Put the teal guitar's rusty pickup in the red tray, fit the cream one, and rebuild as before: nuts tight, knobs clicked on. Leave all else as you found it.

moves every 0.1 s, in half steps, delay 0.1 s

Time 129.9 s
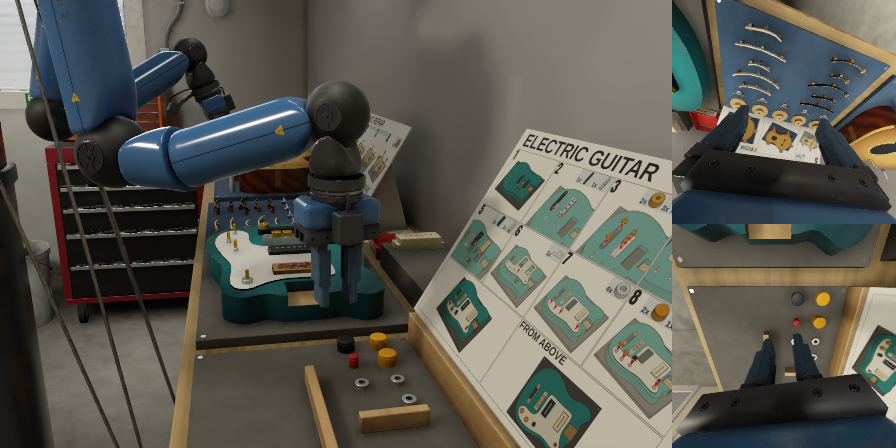C516 R500569413501600499596500530027e424526434 L438548578535593512466500594094e361524523

R432502576503580501500
R431502574500580500500
R433502574500580500500
R434504576502580499500
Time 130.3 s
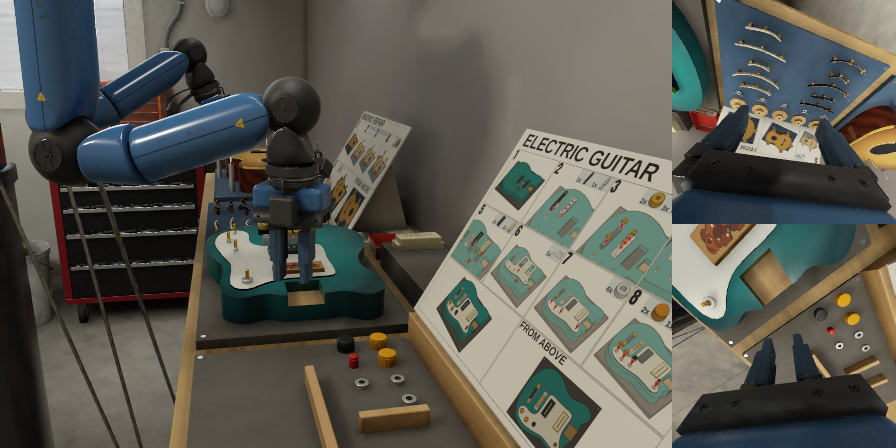C516 R485569430500600499595500468027e407526437 L438548578535593512466500594094e361524523

R435504573502576499500
R440502568503572501500
R452502553503556501500
R471502533500534500500
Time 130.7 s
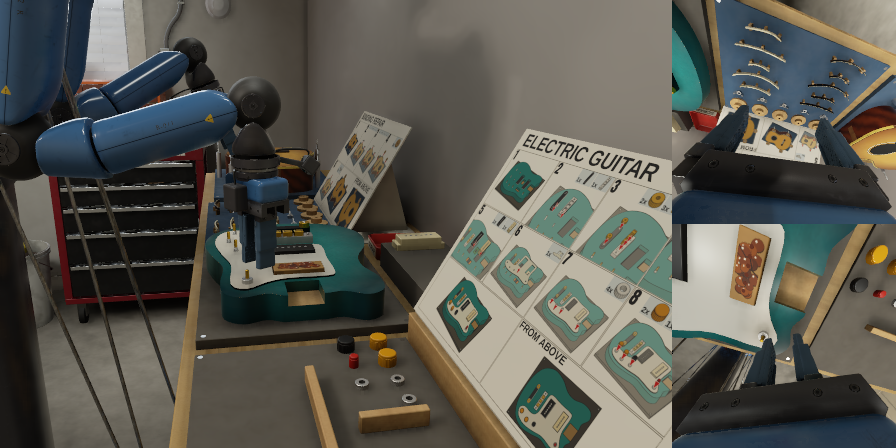C516 R471569445500600499562499421027e393524433 L438548578535593512466500594094e362524523

R487502517500518500500
R496500508503508501500
R499500503
hold
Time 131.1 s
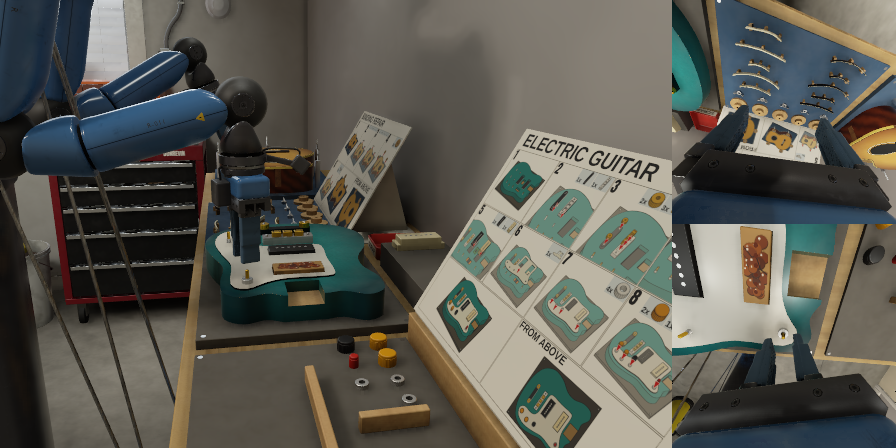C516 R467569450500600500547500412027e391523430 L438548578535593512466500594094e362524523

R498500501500500500500
hold
hold
hold
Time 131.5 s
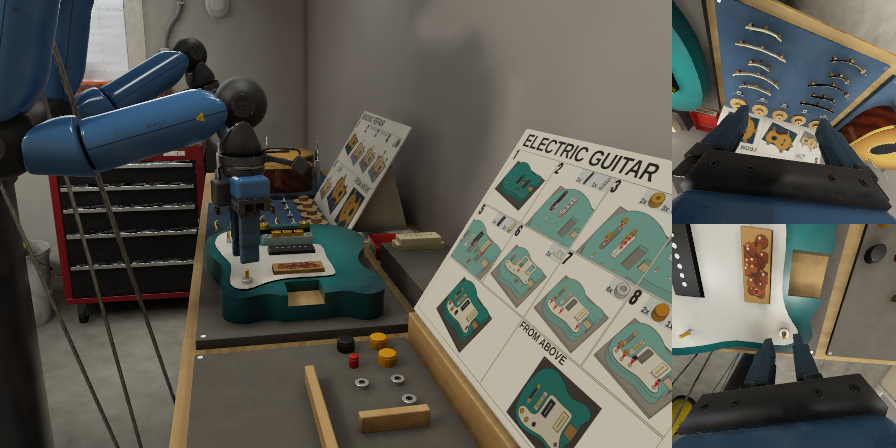C516 R467569450500600500547500412027e390523430 L438548578535593512466500594094e362524523

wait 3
R500500500
hold
hold
R500520500
R500540500
R500544500
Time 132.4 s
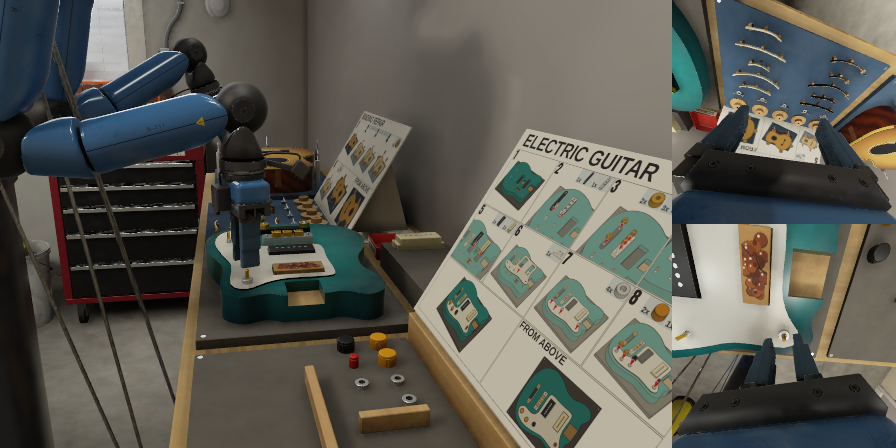C516 R467573450500600500547500412027e390523430 L438548578535593512466500594094e361523523

R500536500500500500481
R500522500
hold
hold
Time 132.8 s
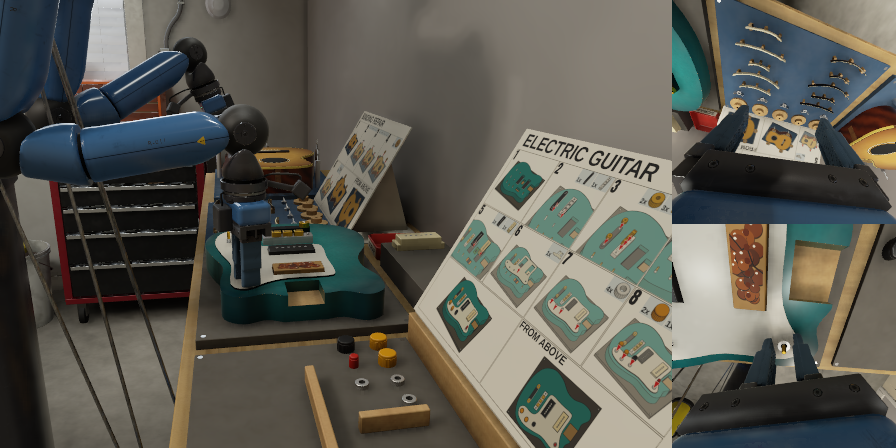C516 R467579450500600500547500412027e390522430 L438548578535593512466500594094e362524523

hold
hold
R500498500500492500500
R500498500500450500500
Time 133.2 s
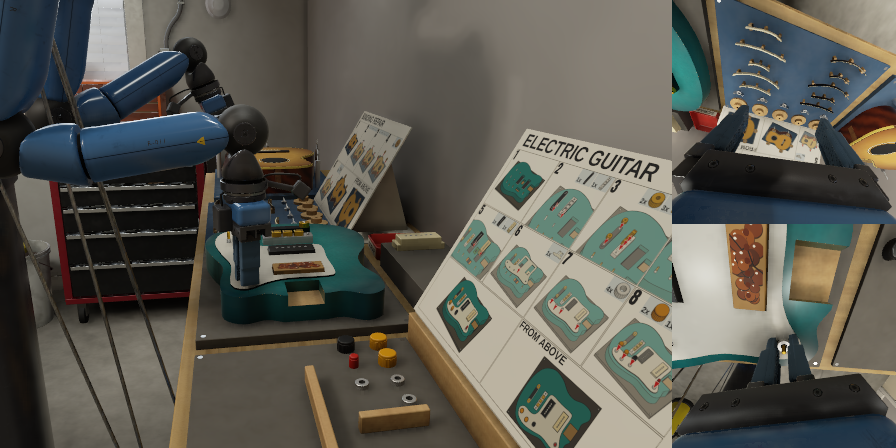C516 R467579450500600500548500412016e390522430 L438548578535593512466500594094e362524523

R500498500500406500500
R500498500500386500500
R498498501500382500500
R498498501500382500500
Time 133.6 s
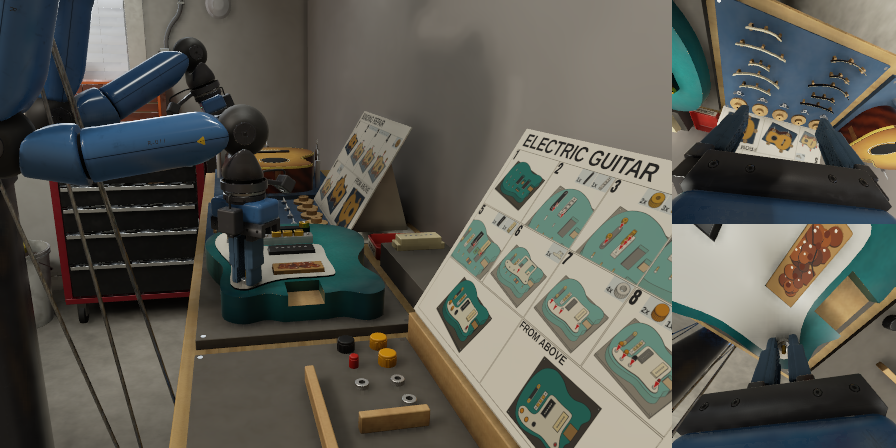C516 R467579450500600500593500463016e390522430 L438548578535593512466500594094e362524523

R498498501500382500500
R498498501500384500500
R498498501500384500500
R498498501500382500500
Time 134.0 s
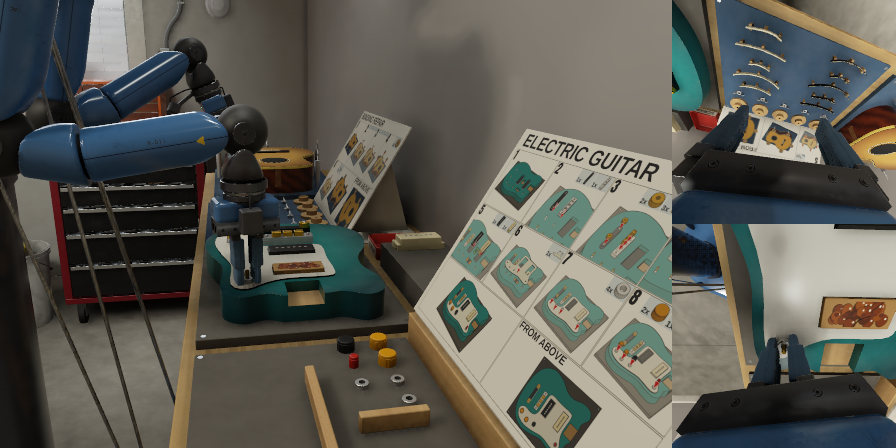C516 R467579450500600500587500549016e390522429 L438548578535593512466500594094e362524523

R498498501501382502500
R498498501501384502500
R498498501500382500500
R498498501500382500500
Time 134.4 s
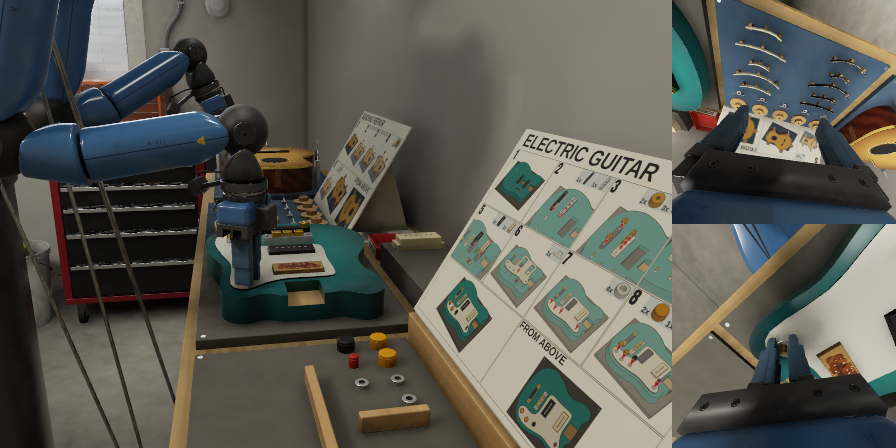C516 R467579450500600500516500599016e390522430 L438548578535593512466500594094e362524523

R498498501500384500500
R498498501500384500500
R498498501500382500500
R497498499500382500500
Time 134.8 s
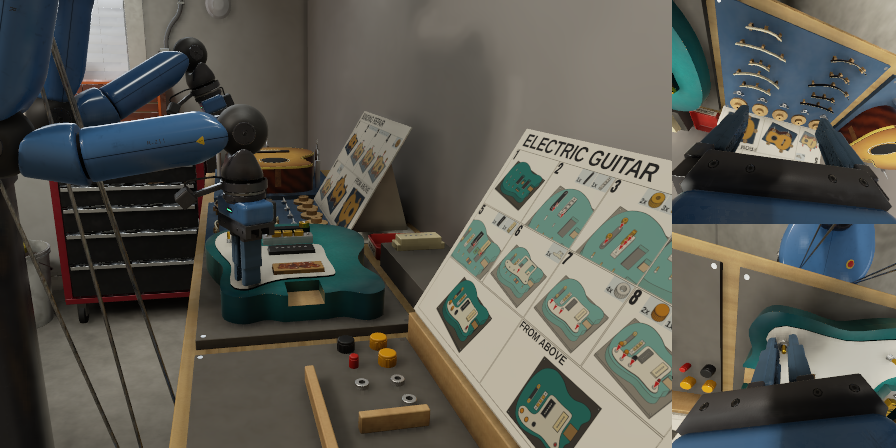C516 R467579450500600500433500574016e390522430 L438548578535593512466500594094e362524523

R497498499500382500500
R497498499498382501500
R497498499498382501500
R497498499500382500500
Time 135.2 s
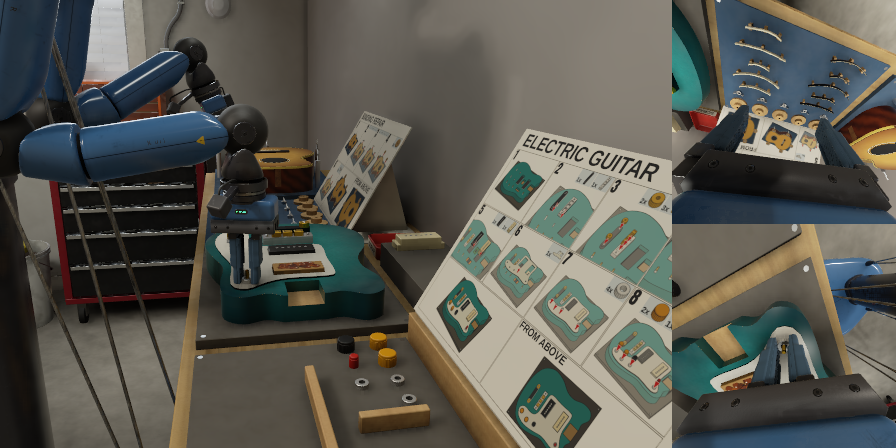C516 R467579450500600500400500493016e390522430 L438548578535593512466500594094e361524523

R498498501500384500500
R498498501500384500500
R500498500500382500500
R500498500500382500500
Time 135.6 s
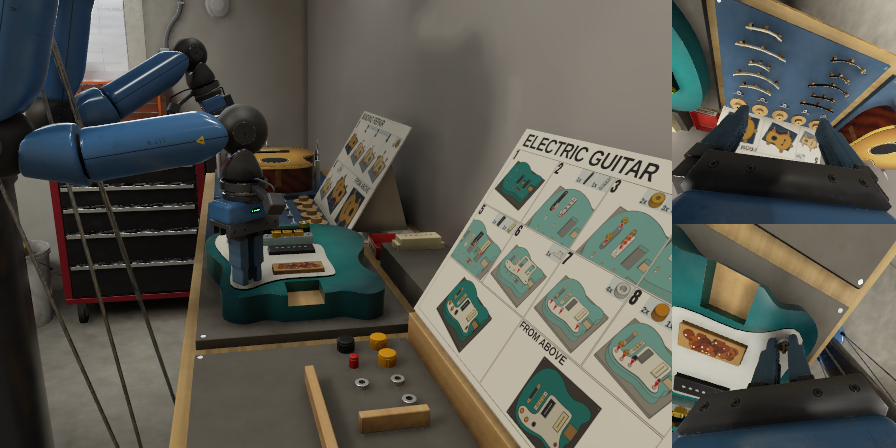C516 R467579450500600500443500418016e390522429 L438548578535593512466500594094e362523523

R500498500500390500500
R500498500500432500500
hold
R500498500500496500500
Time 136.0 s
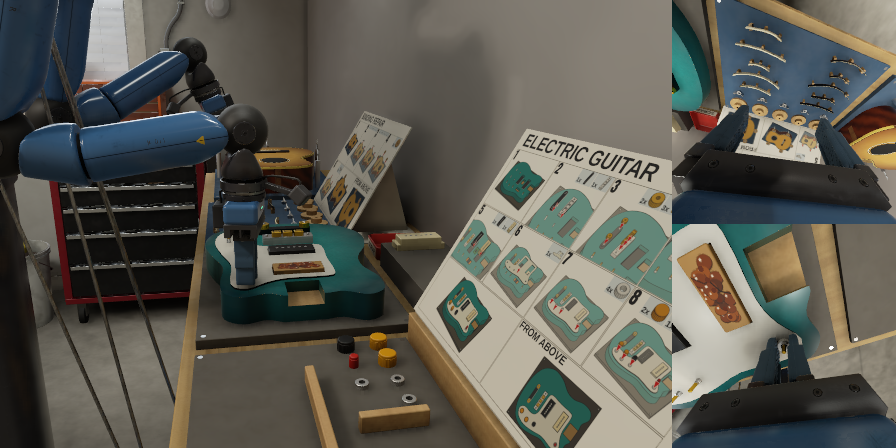C516 R467579450500600500503500400016e390522430 L438548578535593512466500594094e361524523

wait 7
R500498500500500500511
hold
hold
hold
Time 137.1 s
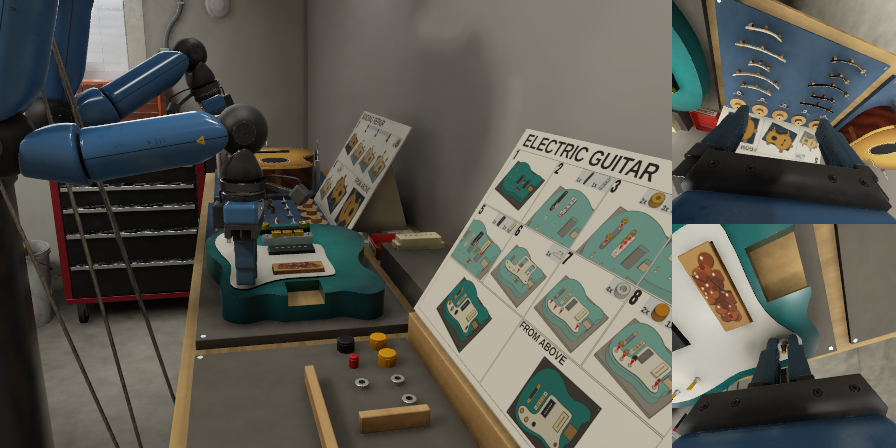C516 R467579450500600500504500400016e390522430 L438548578535593512466500594094e362524523

hold
hold
R498500501500528500500
R498498501500576500500
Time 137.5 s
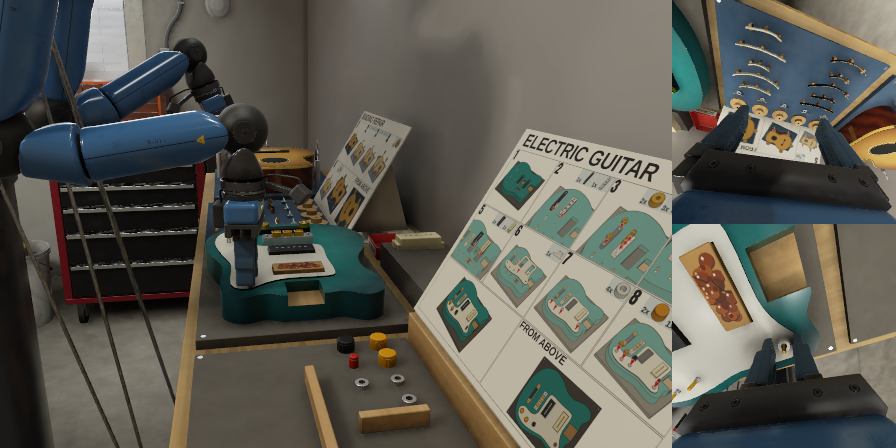C516 R467579450500600500501500400027e390522430 L438548578535593512466500594094e361523523

R500498500500606500500
R500500500500616500500
R500500500500618500500
R500500500500618500500
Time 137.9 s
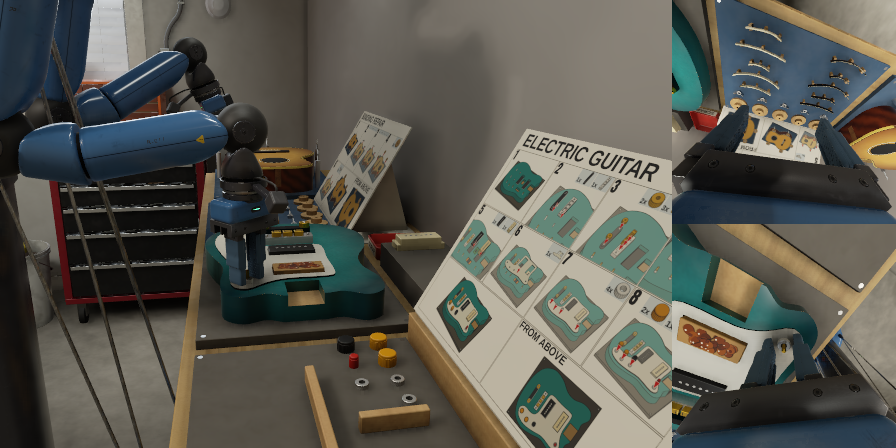C516 R467579450500600500429500429027e390522429 L438548578535593512466500594094e361523523

R500500500500616500500
R500500500501616502500
R500500500501618502500
R500500500500618500500
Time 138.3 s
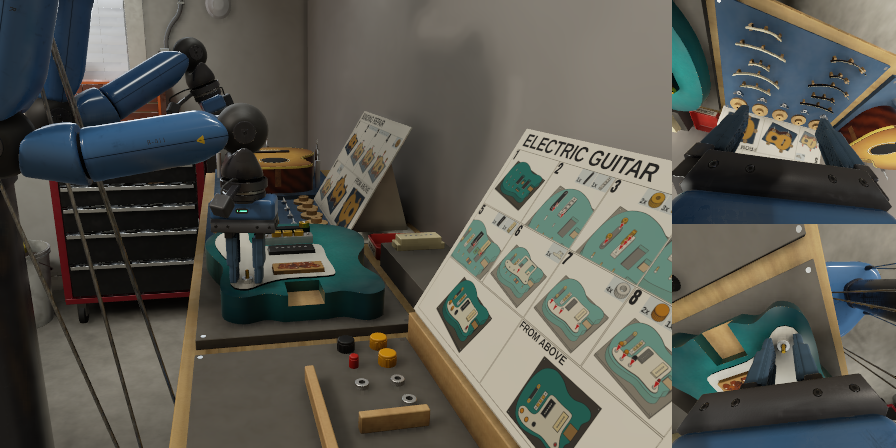C516 R467579450500600500401500511027e390522430 L438548578535593512466500594094e361523523

R500500500500618500500
R500500500500618500500
R500500500500616500500
R497498499500616500500
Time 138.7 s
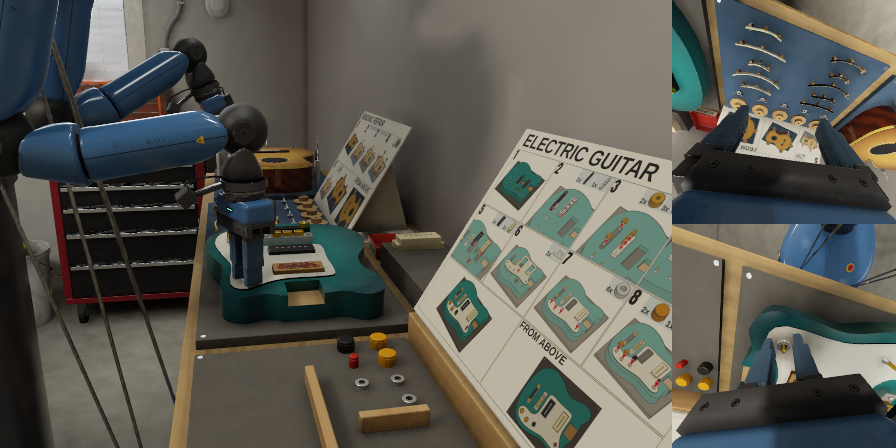C516 R467579450500600500447500585027e390522430 L438548578535593512466500594094e361523523

R500498500500618500500
R500500500500618500500
R500500500500618500500
R500500500501618502500
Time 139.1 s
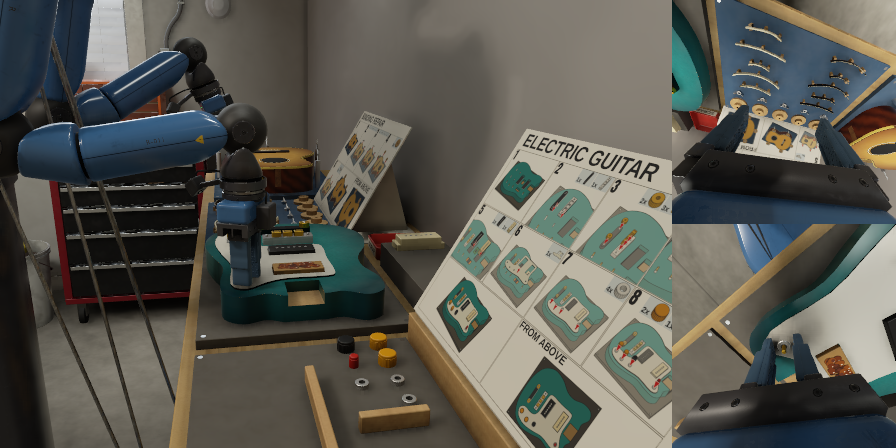C516 R467579450501600500533500594027e389522429 L438548578535593512466500594094e361524523

R500500500500618500500
R500500500500618500500
R500500500500616500500
R500500500500616500500
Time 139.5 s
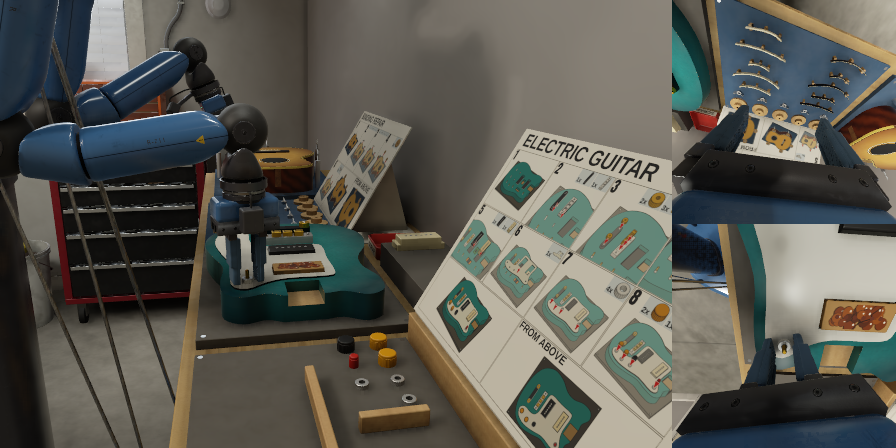C516 R467579450500600500595500533027e390522429 L438548578535593512466500594094e361523523

R500498500500590500481
R500498500500544500500
hold
hold
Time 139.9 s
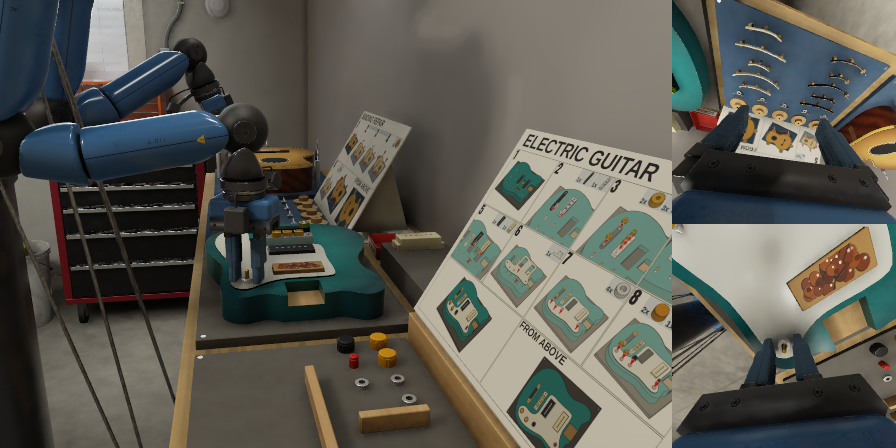C516 R467579450500600500598500481027e390522430 L438548578535593512466500594094e361523523

hold
hold
R498500501500474500500
R498500501500426500500
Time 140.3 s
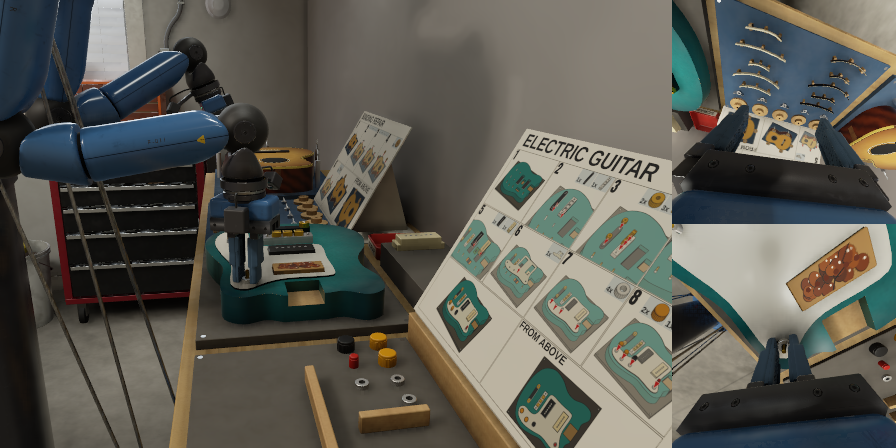C516 R467579450500600500599500483017e390522430 L438548578535593512466500594094e362523523

R498500501500392500500
R498500501500384500500
R498500501500384500500
R498500501500382500500
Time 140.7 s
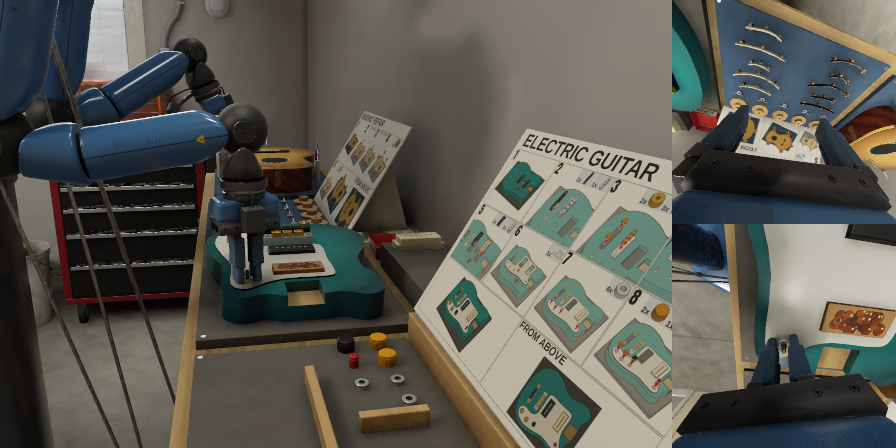C516 R467579450500600500581500558017e390522429 L438548578535593512466500594094e362523523

R498500501501382502500
R498500501501382502500
R498500501500382500500
R498500501500382500500
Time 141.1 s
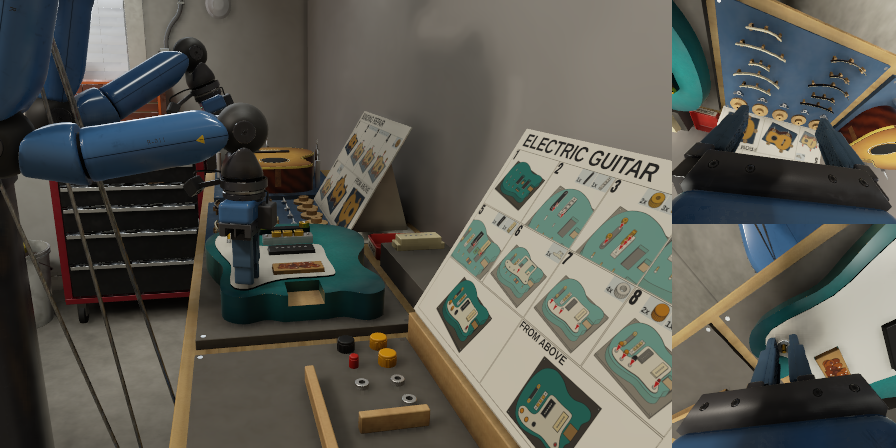C516 R467578450500600500504500600017e390522430 L438548578535593512466500594094e362523523

R498500501500384500500
R498500501500384500500
R498500501500382500500
R498500501500382500500
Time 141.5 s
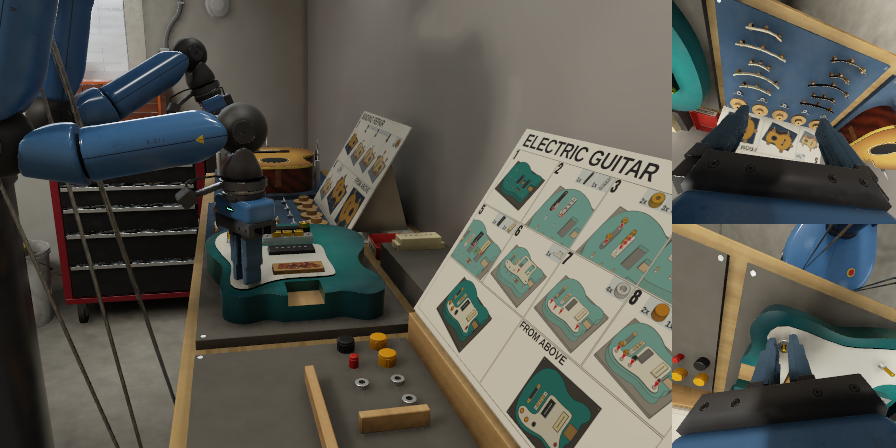C516 R467578450500600500425500566017e389522430 L438548578535593512466500594094e361523523

R498500501498382501500
R498500501498382501500
R498500501500382500500
R498500501501382502500
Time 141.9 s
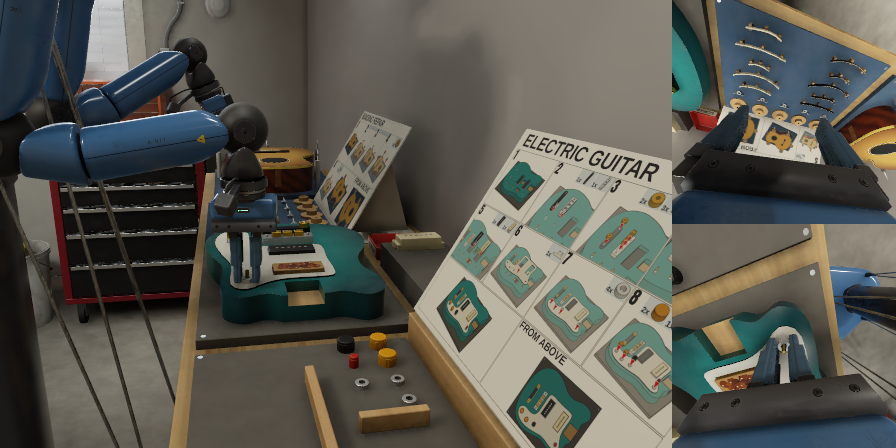C516 R467578450500600500402500482017e390522429 L438548578535593512466500594094e362523523

R498500501501382502500
R498500501500382500500
R498500501500384500500
R498500501500384500500
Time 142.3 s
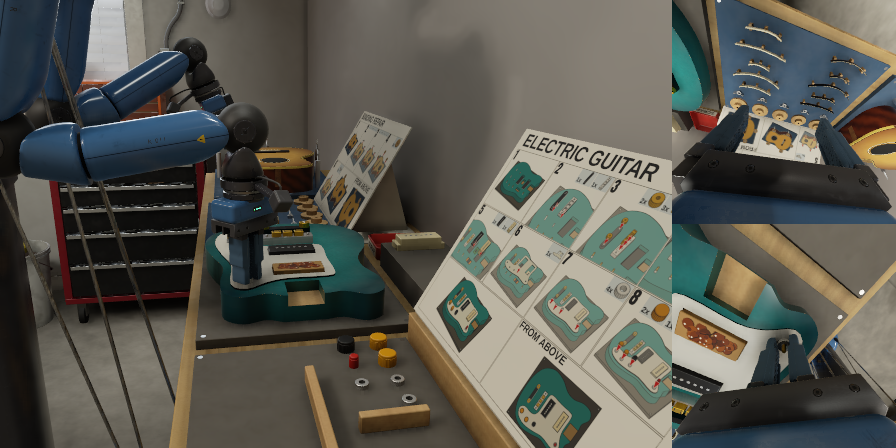C516 R467578450500600500453500412017e390522429 L438548578535593512466500594094e361523523

R498500501500408500500
R498500501501456502500
hold
hold
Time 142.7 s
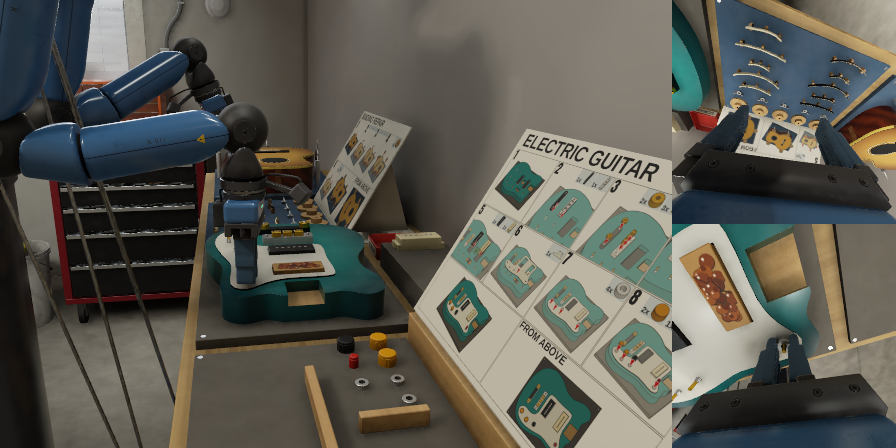C516 R467578450500600500504500400017e390522429 L438548578535593512466500594094e361524523

R498500501500500500510
hold
hold
hold
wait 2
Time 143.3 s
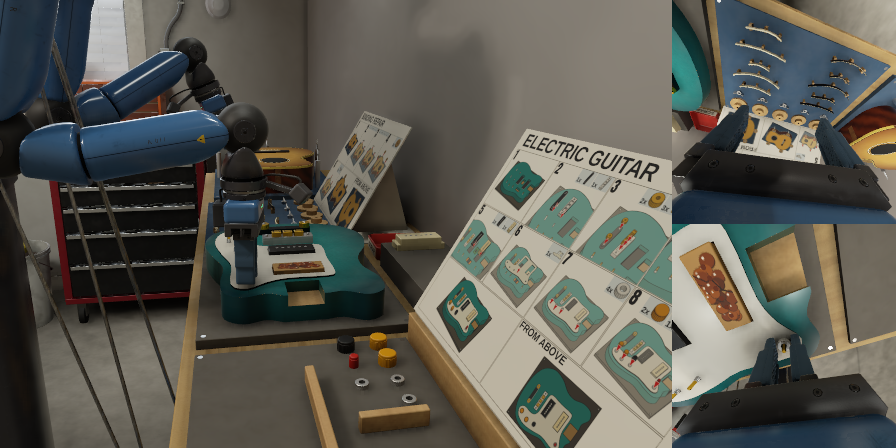C516 R467578450500600500504500400027e390522429 L438548578535593512466500594094e361524523

R500500500500510500500
R502500499500550500500
R502500499500594500500
R500498500500614500500
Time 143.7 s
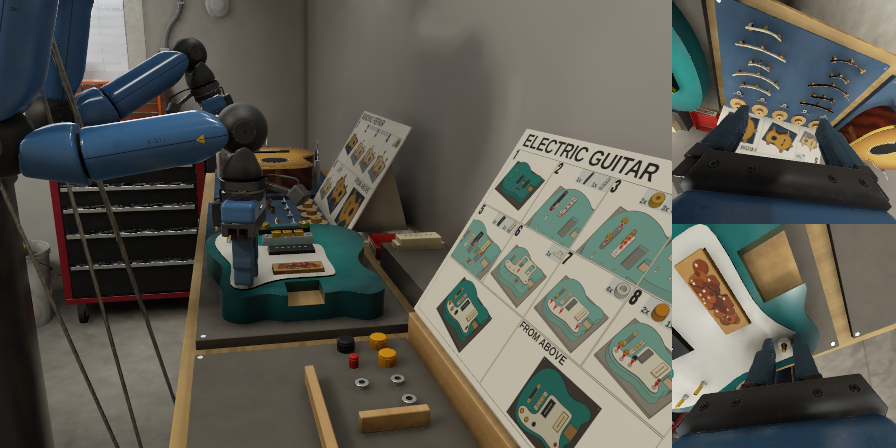C516 R467578450500600500487500401027e390522429 L438548578535593512466500594094e361524523

R500498500500618500500
R500500500500618500500
R500500500500616500500
R500500500500616500500
